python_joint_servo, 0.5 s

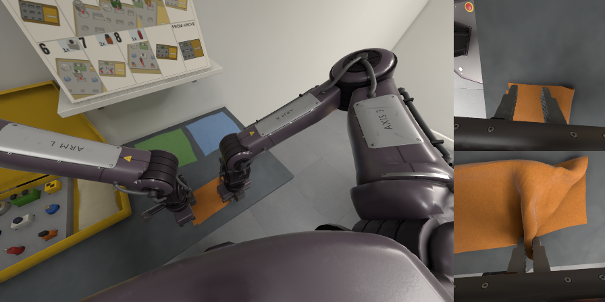R joints 103 27 -124 125 -60 -6 -13, 333 -100 21, 0 0 -100, 27 -96 0, 9. L joints 111 20 -125 129 -57 -1 117, 311 74 46, 0 0 -100, 97 25 0, 34. Torso joints 655. Base. Head -15 52. Camera 128 -20 599, 59 -16 -79, -26 -97 0
right.servo_j([1.802, 0.478, -2.163, 2.177, -1.055, -0.099, -0.233])
right.gripper.move(0.009)
left.servo_j([1.936, 0.344, -2.177, 2.249, -0.991, -0.013, 2.044])
left.gripper.move(0.034)
torso.move(0.655)
base.move(0.000, 0.000, 0.000)
head.move(-0.263, 0.906)

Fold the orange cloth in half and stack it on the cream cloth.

right.servo_j([1.789, 0.439, -2.142, 2.179, -1.065, -0.103, -0.188])
right.gripper.move(0.007)
head.move(-0.261, 0.907)
